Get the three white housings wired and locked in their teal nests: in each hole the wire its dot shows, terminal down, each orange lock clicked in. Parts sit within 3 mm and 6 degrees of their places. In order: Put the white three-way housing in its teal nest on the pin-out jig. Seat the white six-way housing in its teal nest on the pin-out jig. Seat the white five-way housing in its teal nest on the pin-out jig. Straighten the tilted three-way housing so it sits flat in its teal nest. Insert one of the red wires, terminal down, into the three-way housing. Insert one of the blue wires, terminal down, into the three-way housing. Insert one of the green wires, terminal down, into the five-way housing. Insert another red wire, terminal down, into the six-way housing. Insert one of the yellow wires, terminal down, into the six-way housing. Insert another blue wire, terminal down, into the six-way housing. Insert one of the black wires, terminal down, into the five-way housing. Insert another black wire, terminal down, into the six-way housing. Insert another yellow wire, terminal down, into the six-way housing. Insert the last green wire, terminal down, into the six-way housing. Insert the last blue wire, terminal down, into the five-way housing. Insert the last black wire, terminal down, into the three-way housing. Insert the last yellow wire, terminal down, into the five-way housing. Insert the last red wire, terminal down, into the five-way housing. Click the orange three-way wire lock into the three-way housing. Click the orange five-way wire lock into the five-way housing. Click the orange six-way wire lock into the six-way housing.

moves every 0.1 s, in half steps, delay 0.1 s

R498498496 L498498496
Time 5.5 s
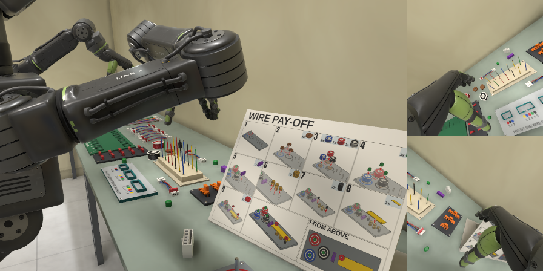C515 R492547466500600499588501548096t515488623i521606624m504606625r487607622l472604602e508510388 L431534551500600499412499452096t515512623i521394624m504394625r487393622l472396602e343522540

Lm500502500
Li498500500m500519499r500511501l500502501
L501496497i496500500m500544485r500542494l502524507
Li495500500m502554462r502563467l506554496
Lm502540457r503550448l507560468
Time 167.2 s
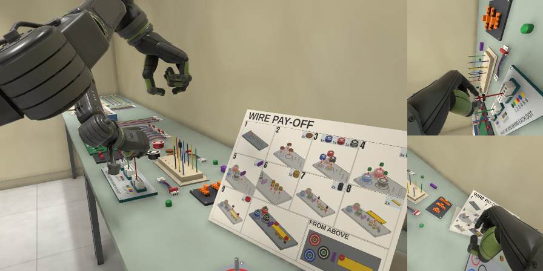C515 R484529435500600500589501545007t517531607i518562608m507544574r490540566l479539560e455508353 L446579501474562574408508461006t515469625i515439626m507456572r490460564l479461558e401506509

L512462514490500496500i500499500m500500502l500500502
L527470528479500491500r500500501
L544478545464502485500
L556484557447502476500e443504582
L560490562439502473500e435516585
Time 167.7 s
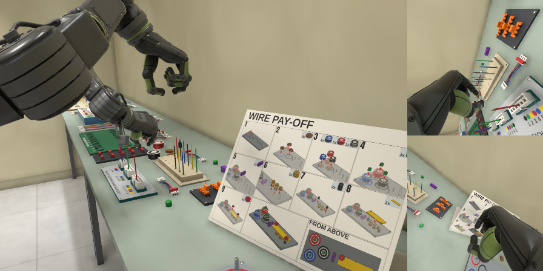C515 R484529435500600500589501545007t517531607i518562608m507544574r490540566l479539560e455508353 L456573508482582554409507459007t515469625i515438626m507456574r490460566l479461559e391504523

L562490561437502472500e437532579
L559494560439502473500e444548570
L556498559444502473500e457552554
L548510549458502481500e476544531
L537520537475502486500e495534513
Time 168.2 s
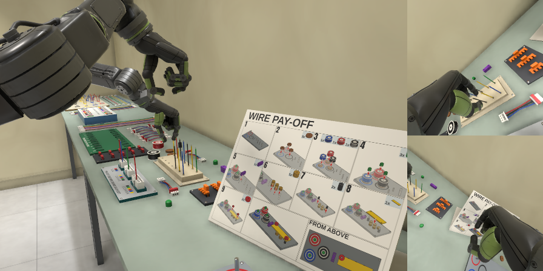C515 R484529436500600500589500545007t517531607i518562608m507544574r490540566l479539560e455508353 L472573521502600507410505457007t515469625i515438626m507456574r490460566l479461559e379512538

L524532521
L510540509
L501542502500500500500
L498536501
L497520499
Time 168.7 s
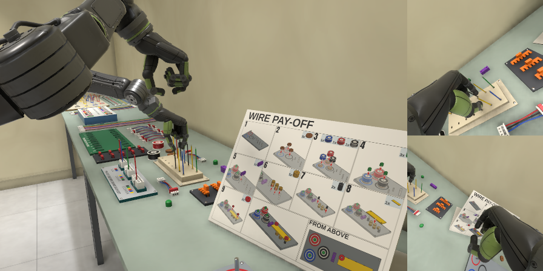C515 R484529435500600500589501545007t517531607i518562608m507544574r490540566l479539560e455508353 L477583525505600500410505458007t515469625i515438626m507456574r490460566l479461559e380520539

hold
hold
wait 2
L498498501t500494500i500506500
hold
Lt500494500i501507500
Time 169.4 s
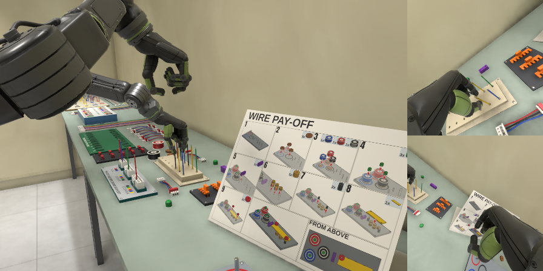C515 R484529435500600500589501545007t517531607i518562608m507544574r490540566l479539560e455508353 L477585524506600500410505457001t515465625i516442626m507456574r490460566l479461559e380522539

Lt500495500i501507500
Lt500495500i501506499
Li500504499
Lt501496499i501504499m500500499r500500499l500500499
Lm500500498r500500498l500500498
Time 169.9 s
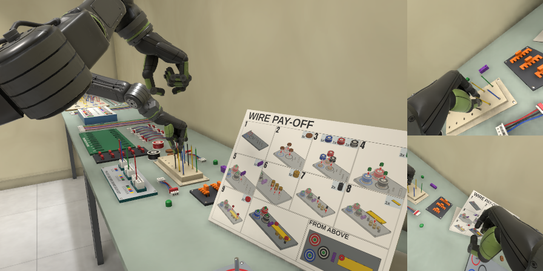C515 R484529435500600500589501545007t517531607i518562608m507544574r490540566l479539560e455508353 L477585524506600500410505457000t515462625i517448626m507456574r490460565l478461559e380521539

Lt501496498m500500497
L497494499i500503499r500499498
L497476499
L497456499
L492450497
L486454493e492476501
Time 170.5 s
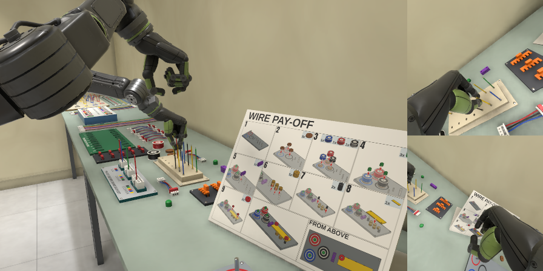C515 R484529435500600499589501545007t517531607i518562608m507544574r490540566l479539560e455508353 L477579524506600500410505457000t515463625i517449626m507456571r490459563l478461557e379518539

L476464484e486474503
L463474474
L446484462
L431490453
L415496444e462486518
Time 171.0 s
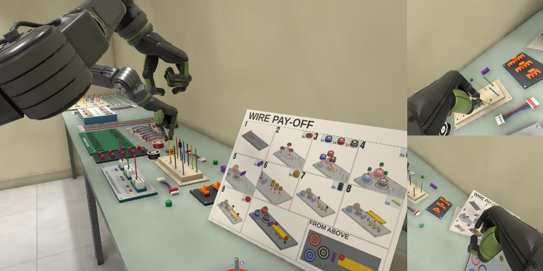C515 R484529435500600500589501545007t517531607i518562608m507544574r490540566l479539560e455508353 L467572517506600500410505457000t515463625i517449626m507456571r490459563l478461557e372513543

L408500438e463484515
L421506450499500503500m500500499r500500499l501499499
L443512465
L460512477
L475510486
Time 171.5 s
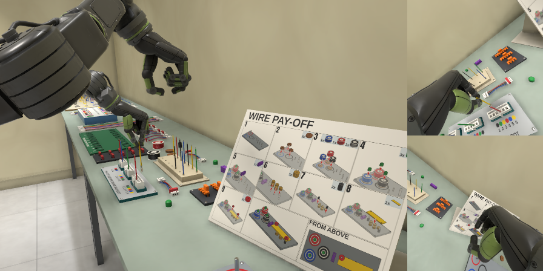C515 R484529435500600500589501545007t517531607i518562608m507544574r490540566l479539560e455508353 L447573505505600500410505457000t515463625i517449626m507456570r490459562l479460557e365512546

L487504495
L495500498
hold
hold
hold
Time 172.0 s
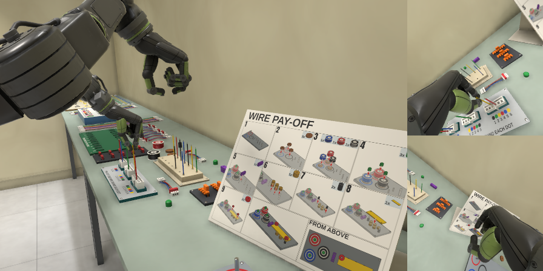C515 R484529436500600499589501545007t517531607i518562608m507544574r490540566l479539560e455508353 L445575504505600500410504457000t515463625i517449626m507456570r490459562l479460557e364512546

hold
L496502502
L494506502
L496506502
L498506501
L497510499
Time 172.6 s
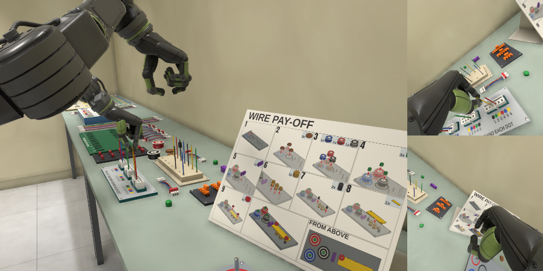C515 R484529436500600499589501545007t517531607i518562608m507544574r490540566l479539560e455508353 L445576504505600500410504457000t515463625i517449626m507456570r490459562l479460557e364513547

L497512499
hold
hold
hold
hold
L497512499t500496499i500501500
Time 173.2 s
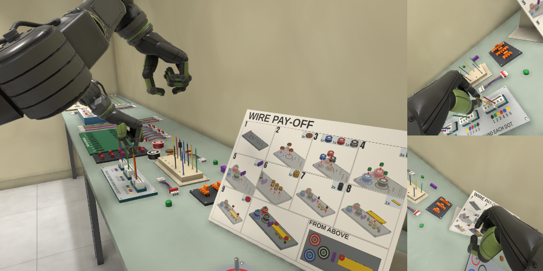C515 R484529435500600499589501545007t517531607i518562608m507544574r490540566l479539560e455508353 L444578504505600500410504457000t515463625i517449626m507456570r490459562l479460557e364514547

L498522501t500499500
L498520501t500501500i500499500e506504498
L498510501t500504500i500498500
L497496499t500505499i499495500
L497488499t500508500i498489500m500500502r500500502l500500501
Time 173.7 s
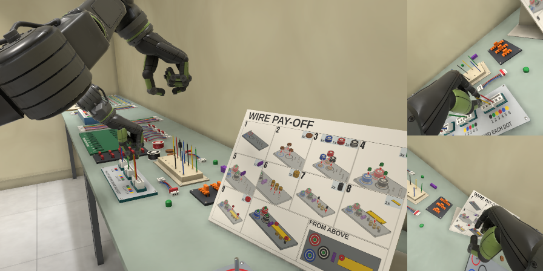C515 R484529436500600499589501545007t517531607i518562608m507544574r490540566l479539560e455508353 L444582504505600500410504457000t515466625i516447626m507456570r490459562l479460557e365515547

L499472498t500503500i499492500m500500503l500500502
L502458499
L513460505t500498500r500500502
L528472510m500500501l500501501
L550482516r500501501
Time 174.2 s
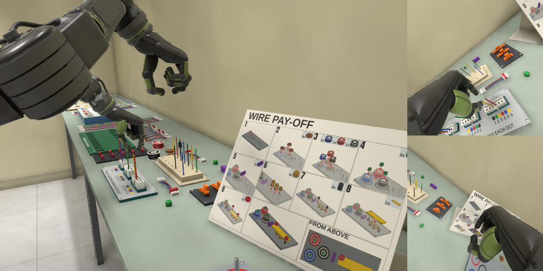C515 R484529435500600500589500545007t517531607i518562608m507544574r490540566l479539560e455508353 L447574505505600500410504457007t515469625i515438626m507456573r490459565l479460558e366512546

L571488525e537496480
L588494531e550500473
L598496534e560508467
L587500529
L571504525501500497500
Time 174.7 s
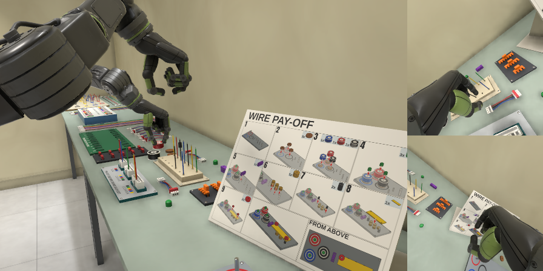C515 R484529436500600499589501545007t517531607i518562608m507544574r490540566l479539560e455508353 L470573512504600499410503457007t515469625i515438626m507456574r490460566l479461559e379513538

L551512518
L536520514
L518532508
L506542504
L501540502
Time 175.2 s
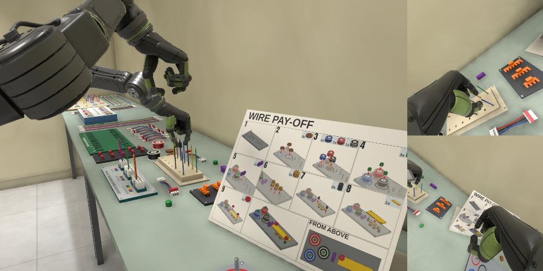C515 R484529435500600500589501545007t517531607i518562608m507544574r490540566l479539560e455508353 L481578516505600500410504457007t515469625i515438626m507456574r490460566l479461559e385518535

L498532501e507514497
L498516501e507502495
Le505498496
hold
hold
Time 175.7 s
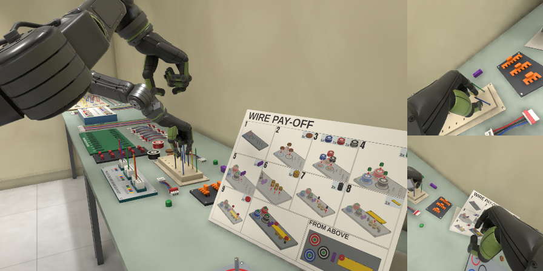C515 R484529435500600500589501545007t517531607i518562608m507544574r490540566l479539560e455508353 L481585516505600500410504457007t515469625i515438626m507456574r490460566l479461559e386520534

L496500502t500494500i501506500
hold
Lt500494500i501507500
Lt500494500i500507500
Lt500494499i500506499
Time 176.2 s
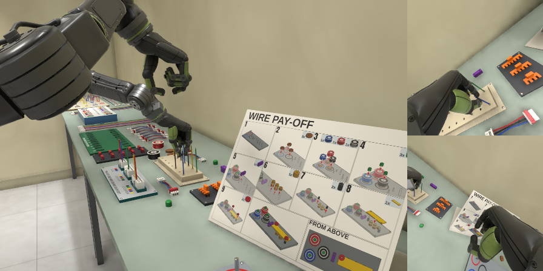C515 R484529435500600500589501545007t517531607i518562608m507544574r490540566l479539560e455508353 L481585516505600500410504457000t515462625i516445626m507456574r490460566l479461559e386520534

Lt500497499
Lt501497498m500500498r500500499l500500499
Lm500500497r500499498l500500498
L498494501
L497476499t500497499r500500498
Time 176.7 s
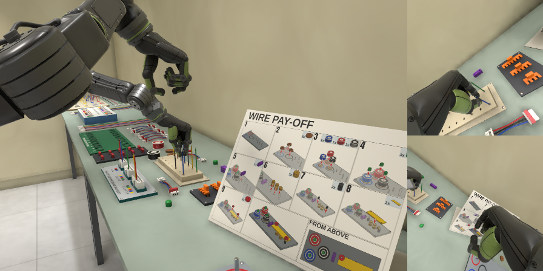C515 R484529435500600500589501545007t517531607i518562608m507544574r490540566l479539560e455508353 L481585516505600500410504457000t515461624i516446626m507456571r490459564l478461558e386520534

L496456500
L492448497
L486452493
L475464486
L461474479
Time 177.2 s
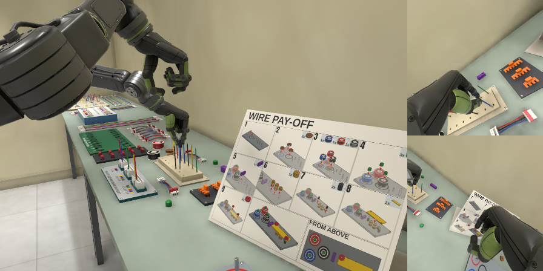C515 R484529435500600500589501545007t517531607i518562608m507544574r490540566l479539560e455508353 L478574515505600500410505457000t515461624i516446626m507456571r491460563l478461557e383515536

L441484468
L425492459e465482521
L409496451501500502500e461478520
L401500448e461484520
L415508457e470494517
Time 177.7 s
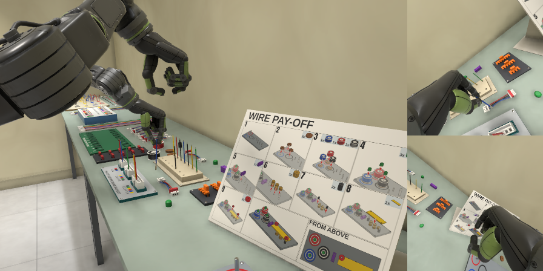C515 R484529435500600500589501545007t517531607i518562608m507544574r490540566l479539560e455508353 L457572504505600501410505457000t515461624i516446626m507456571r491460563l478461557e372510542

L438512469e482500509
L460514482e491504506
L476510488e495502504
L486504493
hold
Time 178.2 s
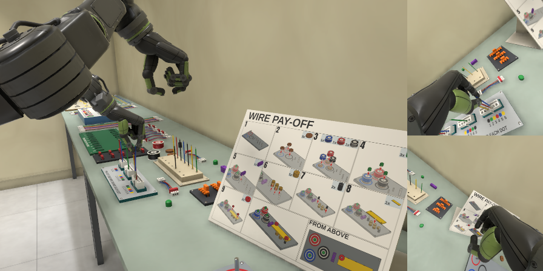C515 R484529436500600499589501545007t517531607i518562608m507544574r490540566l479539560e455508353 L447575499505600500410504457000t515461624i516446626m507456571r491460563l478461557e370510543

hold
hold
hold
hold
L496502500504500488500
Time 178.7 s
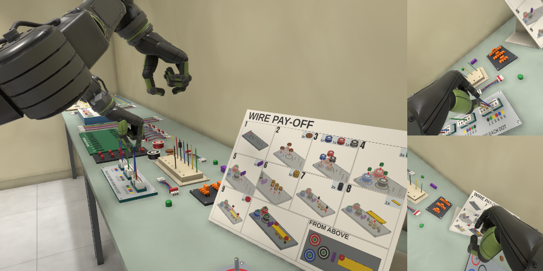C515 R484529435500600499589501545007t517531607i518562608m507544574r490540566l479539560e455508353 L447575499504600500410504457000t515461624i516446626m507456571r491460563l478461557e370510543

L495504498508500477500
L495502498506500483500
hold
hold
L497504499
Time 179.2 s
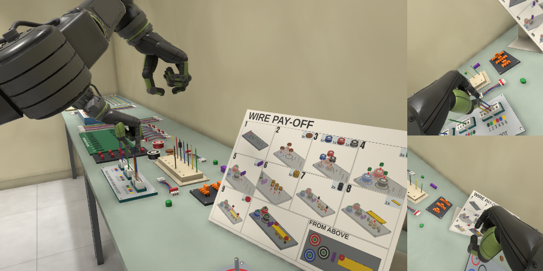C515 R484529435500600500589501545007t517531607i518562608m507544574r490540566l479539560e455508353 L447575498516599504411516458000t515461624i516446626m507456571r491460563l478461557e369513544

L497508499
L497512499
L500512500
hold
L497500499
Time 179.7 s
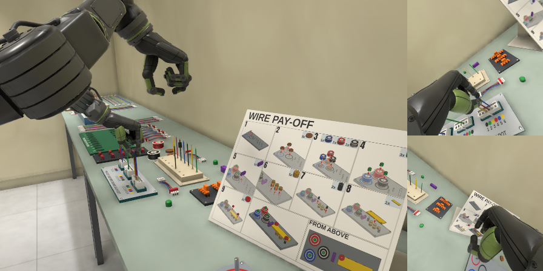C515 R484529435500600499589501545007t517531607i518562608m507544574r490540566l479539560e455508353 L447578498515599504411516458000t515461624i516446626m507456571r491460563l478461557e369514544

hold
hold
L498510501t500498500i501503499m500500499l500499499
L498522501t500499500i500501500l500500499
L498520501t500501500i500499500m500500501l500500501
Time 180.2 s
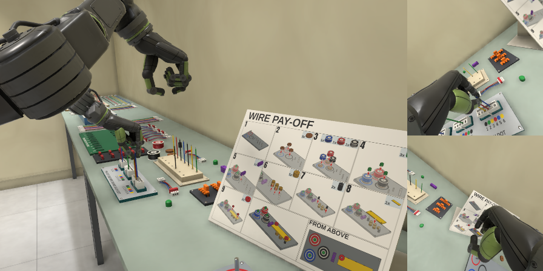C515 R484529435500600500589501545007t517531607i518562608m507544574r490540566l479539560e455508353 L447581498515599504411516458000t515462625i516446626m507456570r491460563l478460557e370516545

L497510499t500503500i499497500m500500501l500501501
L497498499t500505500i499495500
L497486499t500507499i498487499m500500501r500500502l500500501e500484496
L498468501m500500502l501500501e496474495
L501458502t500502500i499494498l501500502e491478499
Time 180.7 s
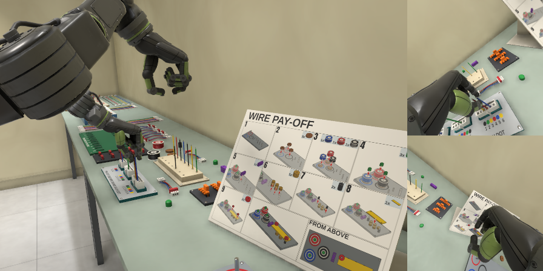C515 R484529435500600499589501545007t517531607i518562608m507544574r490540566l479539560e455508353 L447579498515599504411516458007t515469624i515438626m507456572r491460564l478461558e370514544

L510460513i500499500r500500502
L521470530499500503500i500502500m499500501
L536482552498500505500t500499500
L550490570499500507500i500501500
L563494587497500508500e506502498
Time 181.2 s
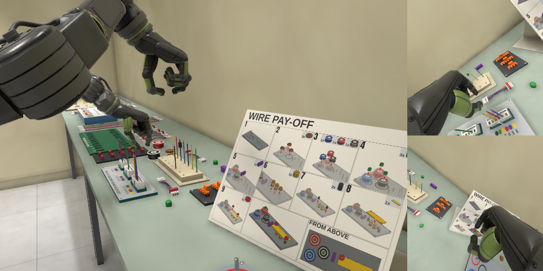C515 R484529435500600500589501545007t517531607i518562608m507544574r490540566l479539560e455508353 L455573509512599503410512458007t515469624i515438625m506456574r491460566l479461560e367512545

L570496592497500508500e515504494
L563498585497500508500e524508490
L551502568498500505500e528514489
L538510551499500503500e524516490
L526522537e520516492
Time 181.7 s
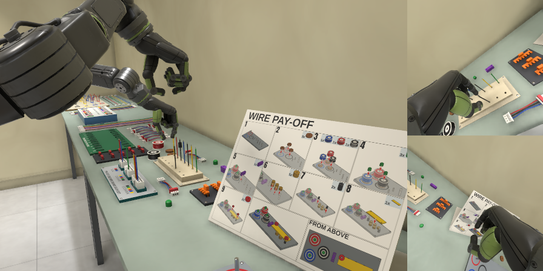C515 R484529436500600499589501545007t517531607i518562608m507544574r490540566l479539560e455508353 L471574529505600500409504458007t515469624i515438625m506456574r491460566l479461560e373515542

L515532522
L506540509
L501540502
L498534501
L498518501
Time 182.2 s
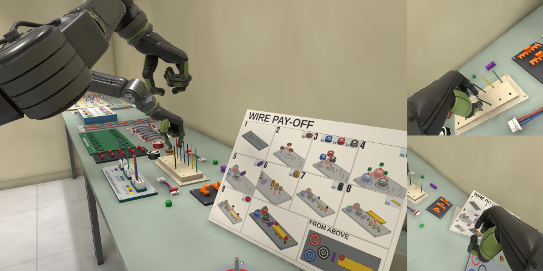C515 R484529436500600499589501545007t517531607i518562608m507544574r490540566l479539560e455508353 L474584533505600500409504458007t515469624i515438625m506456574r491460566l479461560e375520542

hold
hold
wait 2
Lt500495500i500505500
hold
Lt500495500i501506500
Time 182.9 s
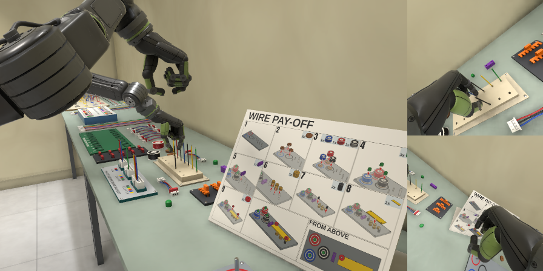C515 R484529436500600499589501545007t517531607i518562608m507544574r490540566l479539560e455508353 L474585533505600500410504458002t515465624i516441626m506456574r491460566l479461560e375520542

Lt500495500i501506500
Lt500496500i501506500
Lt500496500i501505500
L497498499t500498499
Lt500497499m500500498r499500498l500499499
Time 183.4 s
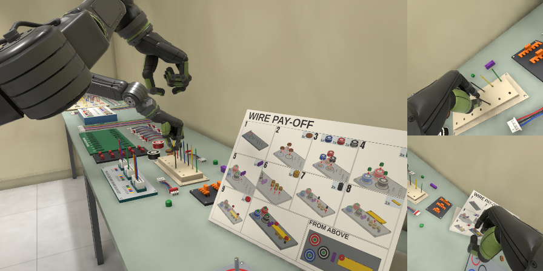C515 R484529435500600499589501545007t517531607i518562608m507544574r490540566l479539560e455508353 L474585533505600500410504458000t515462625i517446626m506456574r491460566l479461560e375520542

Li500503499l500499498
Lm501500497r500500497
Lt501497499l500500498
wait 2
L497476499
L497454499
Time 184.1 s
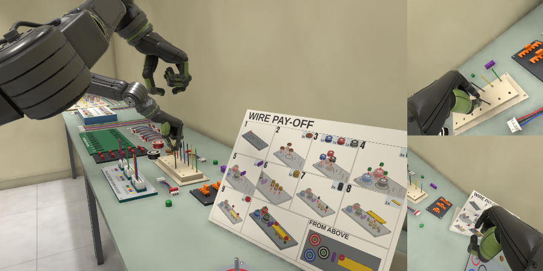C515 R484529436500600499589501545007t517531607i518562608m507544574r490540566l479539560e455508353 L474585533505600500410504458000t515462624i516447626m507456571r490460563l478461557e375520542

L492446497
L485452495
L471464492e479474506
L455474490e467478514
L434484486e451488522
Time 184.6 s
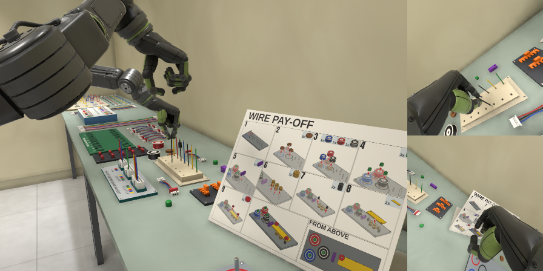C515 R484529435500600500589501545007t517531607i518562608m507544574r490540566l479539560e455508353 L469573532505600500410505457000t515462624i516447626m507456571r490460563l478461557e369513544

L414492481e435492526
L396496478
L389500472
L407508473
L434512477499500503500
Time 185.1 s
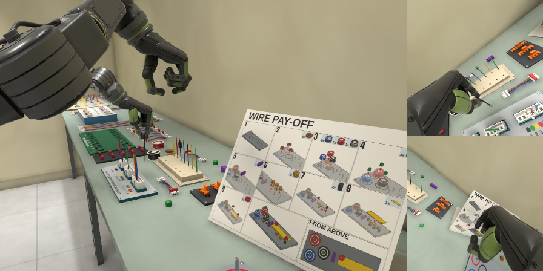C515 R484529436500600500589501545007t517531607i518562608m507544574r490540566l479539560e455508353 L444572526506600500410505457000t515462624i516447626m507456571r490460563l478461557e349514552

L458514482
L475510486
L486504493
hold
hold
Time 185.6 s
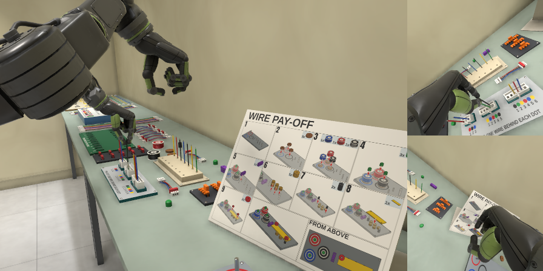C515 R484529436500600499589501545007t517531607i518562608m507544574r490540566l479539560e455508353 L435574523505600500410504457000t515462624i516447626m507456571r490460563l478461557e345515553

hold
hold
hold
L499498498
hold
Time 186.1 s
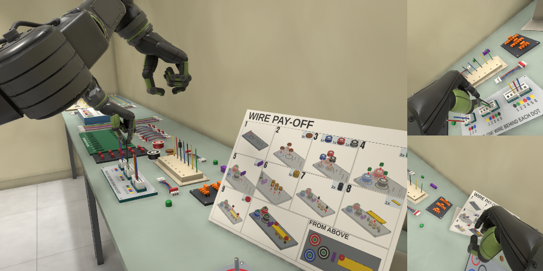C515 R484529436500600499589501545007t517531607i518562608m507544574r490540566l479539560e455508353 L435574523504600500410504457000t515462624i516447626m507456571r490460563l478461557e345515553

L499498498
hold
hold
L497502499504500494500e499496498
L497504499506500489500
hold
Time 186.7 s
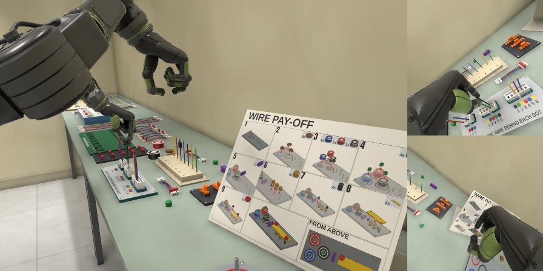C515 R484529436500600499589501545007t517531607i518562608m507544574r490540566l479539560e455508353 L436575523509600502410509458000t515462624i516447626m507456571r490460563l478461557e344515553

L497498499501500497500
hold
hold
L498498501t499497499r500499500
L498500501
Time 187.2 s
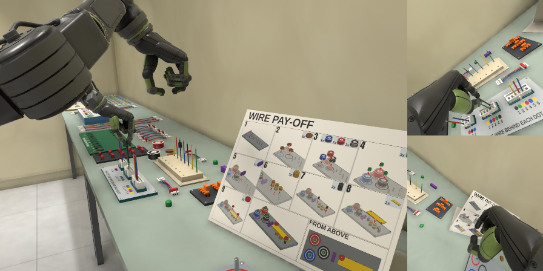C515 R484529436500600499589501545007t517531607i518562608m507544574r490540566l479539560e455508353 L436575523510600502410510458000t515462624i516447626m507456571r490460563l478461557e344516553

L497502499
L497504499
L497508499
L499512498
hold
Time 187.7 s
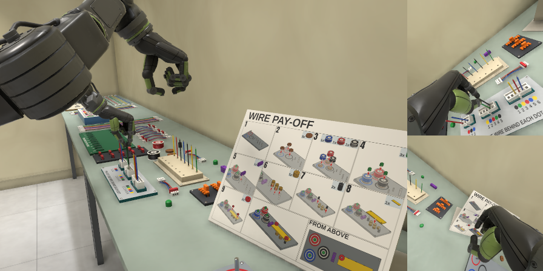C515 R484529436500600499589501545007t517531607i518562608m507544574r490540566l479539560e455508353 L435578523510600502410510458000t515462624i516447626m507456571r490459563l478461557e344517553

hold
hold
L497512499t500498499
L498524501t500499500i500501500
L498520501t500501500i500499500
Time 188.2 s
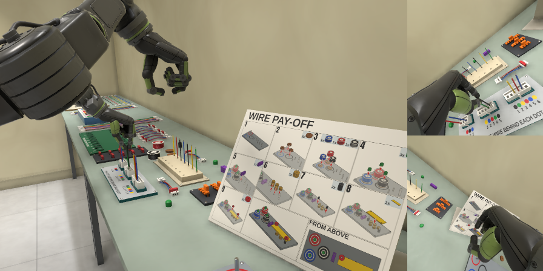C515 R484529436500600499589501545007t517531607i518562608m507544574r490540566l479539560e455508353 L435581523510600502410510458000t515462624i516446626m507456571r490459563l478461557e345518553

L500508500t500503500i500497500
L499498498t500505500i499495500
L497488499t500508500i498487499m500500502r500500502l500500501
L497470499t500506500i498488500l500500502
L501458497t500501500i499494499m500500503
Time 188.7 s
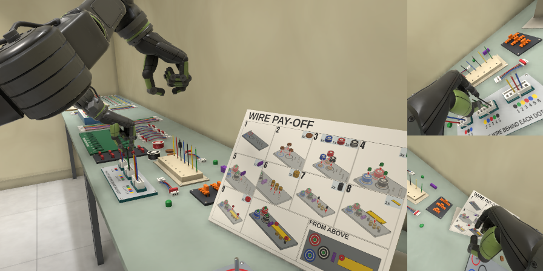C515 R484529436500600499589501545007t517531607i518562608m507544574r490540566l479539560e455508353 L436579523510600502410510458008t514470625i515439626m507456572r490459564l478461558e344518553

L513460501r500500502
L529472508i500501500r500501501l501500501
L550482516r500501501e536486492
L570488523e554482484
L592494530499500503500
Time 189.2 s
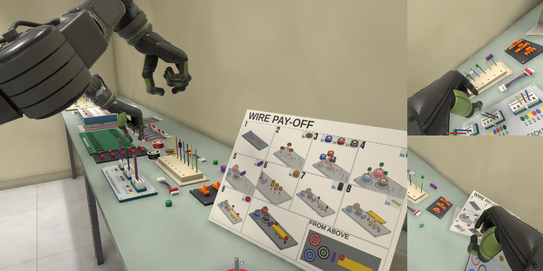C515 R484529436500600499589500545007t517531607i518562608m507544574r490540566l479539560e455508353 L447573527509600502410509458007t515469624i515438626m507456574r490460566l479461559e352513551

L606496532
L611498533
L603498531500500500500
L587500527e576510463
L567506522500500500500e562514466
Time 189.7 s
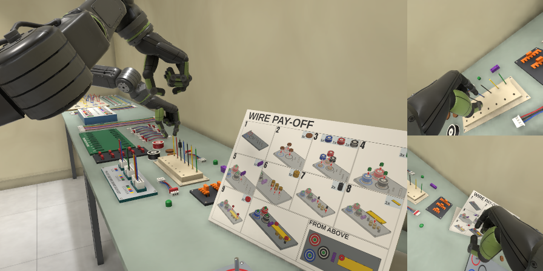C515 R484529436500600499589501545007t517531607i518562608m507544574r490540566l479539560e455508353 L475573535507600501410507458007t515469624i515438626m507456574r490460566l479461559e374515542

L550514516e547518472
L535522512
L520532507
L508540503
L501538502
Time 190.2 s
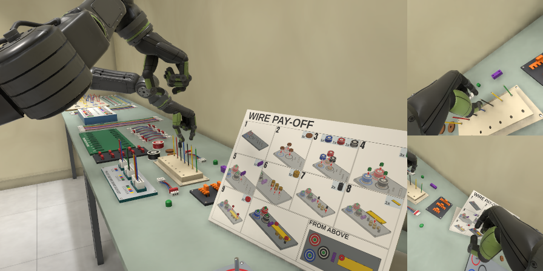C515 R484529435500600500589501545007t517531607i518562608m507544574r490540566l479539560e455508353 L485581538507600501410506458007t515469624i515438626m507456574r490460566l479461559e383521537

L498530501
L497516499
L496504500
hold
L497498499
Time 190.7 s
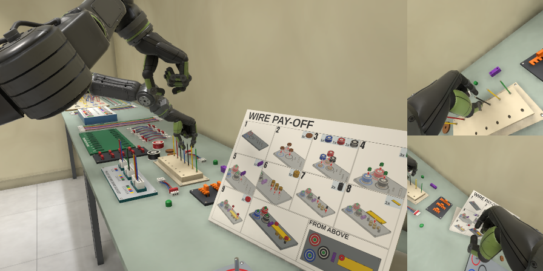C515 R484529435500600500589501545007t517531607i518562608m507544574r490540566l479539560e455508353 L484585538507600501410507458007t515469624i515438626m507456574r490460566l479461559e383523537

Lt501495500i501507500m499500500
hold
Lt500495500i501507500
Lt500495500i501507499
Lt500495500
Lt500497500i500503500
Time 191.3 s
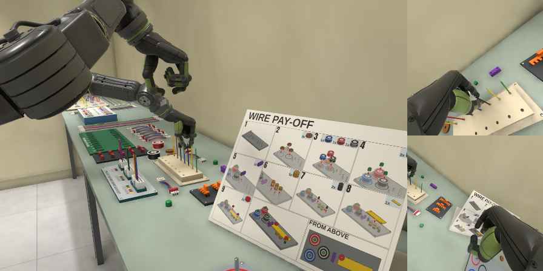C515 R484529435500600500589501545007t517531607i518562608m507544574r490540566l479539560e455508353 L485585538507600501410507458000t515463625i516446626m506456574r490460566l479461559e383523537

Lt500497499i500504499m500500499r500500499
L497498499i501505498m500500498r500499498l500500498
Lt500495498i501506498m500500497
Li501504499r500500498l500500498
hold
